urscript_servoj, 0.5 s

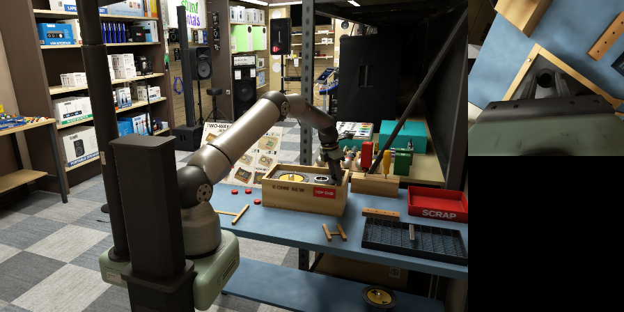R joints 21 60 2 56 -11 52 36, 723 -273 117, 16 -19 -97, -76 -65 0, 37. Torso joints 547. Base. Camera -688 -463 655, 86 40 -31, 40 -91 -4
servoj([0.3580, 1.0429, 0.0320, 0.9791, -0.1893, 0.9151, 0.6238])
rq_move(170)
set_torso([0.547])
set_base([0.000, 0.000, 0.0000])

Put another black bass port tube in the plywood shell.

servoj([0.3579, 1.0566, 0.0316, 0.9696, -0.1883, 0.9163, 0.6227])
rq_move(146)
set_base([0.000, 0.000, 0.0003])
